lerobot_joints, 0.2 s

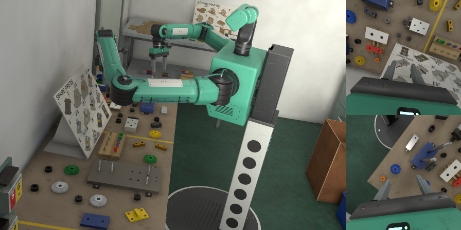R joints 93 44 -85 111 -74 95 -89, 498 -163 986, -18 8 -98, 38 93 0, 72. L joints 87 39 -73 91 -88 106 -102, 622 215 1009, -8 -3 -100, -43 90 0, 42. Torso joints 578. Base. Camera -196 1773 1771, 25 -85 -46, -92 -35 15
{"right_j1.pos": 93.0, "right_j2.pos": 43.7, "right_j3.pos": -85.2, "right_j4.pos": 111.1, "right_j5.pos": -74.5, "right_j6.pos": 95.3, "right_j7.pos": -89.1, "right_grip.pos": 65, "left_j1.pos": 86.9, "left_j2.pos": 39.1, "left_j3.pos": -73.3, "left_j4.pos": 90.8, "left_j5.pos": -87.7, "left_j6.pos": 105.9, "left_j7.pos": -102.3, "left_grip.pos": 38, "t1.pos": 577.5, "forward.pos": 0.0, "left.pos": 0.0, "turn_left.pos": 0.0}

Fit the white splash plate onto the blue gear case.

{"right_j1.pos": 92.4, "right_j2.pos": 39.7, "right_j3.pos": -86.7, "right_j4.pos": 105.2, "right_j5.pos": -72.4, "right_j6.pos": 92.3, "right_j7.pos": -83.4, "right_grip.pos": 65, "left_j1.pos": 89.4, "left_j2.pos": 44.1, "left_j3.pos": -77.1, "left_j4.pos": 92.1, "left_j5.pos": -83.7, "left_j6.pos": 103.5, "left_j7.pos": -96.1, "left_grip.pos": 38, "t1.pos": 576.1, "forward.pos": 0.1, "left.pos": -0.1, "turn_left.pos": 0.0}
